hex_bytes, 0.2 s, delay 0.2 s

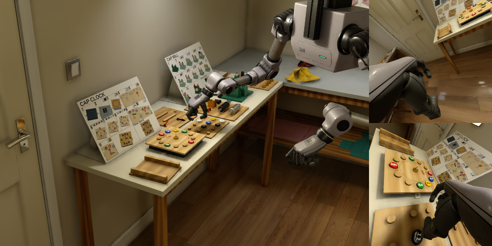R 64 973 2116, -2 100 -4, -95 -3 -32, 22, tips 16 21 108, 23 72 109, 5 43 74, -11 40 66, -27 37 59. L 437 864 1464, 0 100 0, 100 0 1, 28, tips 16 -17 109, 24 -76 110, 5 -43 74, -11 -40 65, -27 -38 59. Base. Camera 1037, 0 42 91, 100 0 0

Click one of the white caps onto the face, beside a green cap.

7226A88058037DAB3DC43800800800800800800800800800800800800800800800800800800800800800B66800800800800800800800800800800800800800800800800800800
